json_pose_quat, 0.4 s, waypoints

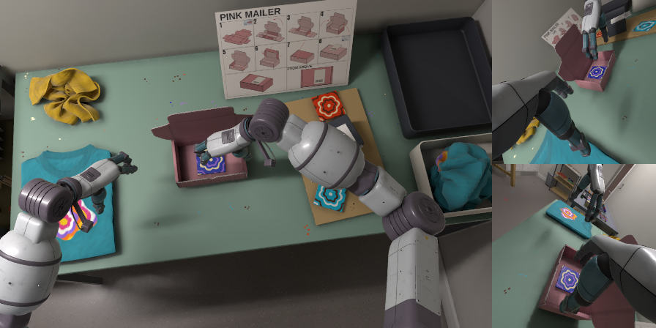R 693 49 914, 1 1 -100, 8 100 2, 103, tips 21 -4 153, 30 120 155, 6 120 154. L 632 359 954, -1 0 -100, -77 63 0, 119, tips 22 14 152, 30 -130 153, 5 -130 155. Base. Camera 297 35 2106, 30 -4 -95, -12 -99 0
{"right": {"position": [0.693, 0.049, 0.914], "rotation": [0.007, 0.042, 0.999, 0.008], "gripper": 0.103, "thumb": [0.021, -0.004, 0.153], "index": [0.030, 0.120, 0.155], "middle": [0.006, 0.120, 0.154]}, "left": {"position": [0.632, 0.359, 0.954], "rotation": [0.003, 0.428, -0.904, 0.000], "gripper": 0.119, "thumb": [0.022, 0.014, 0.152], "index": [0.030, -0.130, 0.153], "middle": [0.005, -0.130, 0.155]}, "base": [0.000, 0.000, 0.000]}

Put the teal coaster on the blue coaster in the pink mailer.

{"right": {"position": [0.637, -0.093, 0.913], "rotation": [0.002, 0.101, 0.995, 0.006], "thumb": [0.021, -0.005, 0.154]}, "left": {"position": [0.632, 0.358, 0.954], "rotation": [0.003, 0.428, -0.904, -0.001], "index": [0.030, -0.129, 0.154]}}
